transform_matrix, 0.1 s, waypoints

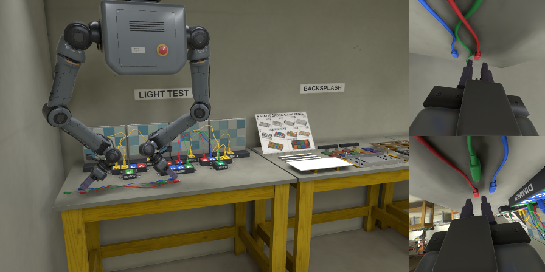R 193 -166 39, -6 -65 -75, 100 -9 0, 22. L 237 287 38, 7 73 -68, -100 10 0, 22. Base. Camera -1308 265 595, 91 -37 -21, -38 -93 -2
right matrix: 0.071 0.996 -0.063 0.193 0.752 -0.095 -0.653 -0.166 -0.656 -0.001 -0.755 0.039; gripper: 0.022
left matrix: -0.068 -0.995 0.072 0.237 -0.678 0.099 0.728 0.287 -0.732 0.000 -0.682 0.038; gripper: 0.022
base: 0.000 0.000 0.000

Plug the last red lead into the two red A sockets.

right matrix: 0.077 0.995 -0.066 0.193 0.755 -0.102 -0.648 -0.165 -0.651 0.000 -0.759 0.037
left matrix: -0.065 -0.996 0.068 0.238 -0.681 0.094 0.727 0.286 -0.730 0.001 -0.684 0.036
